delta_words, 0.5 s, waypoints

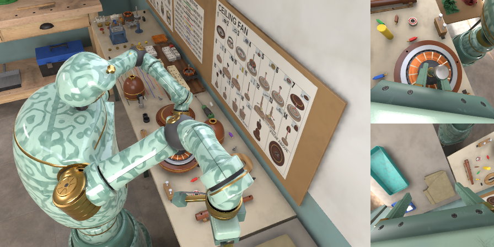R 70 669 335, 0 100 0, -13 0 99, 110. L -35 1015 913, -8 83 -55, -99 0 15, 21. Base. Camera 1103, 0 70 72, 100 1 0

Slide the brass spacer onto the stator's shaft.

R right 0 L down 9 ccw 1 close 21 B500500500
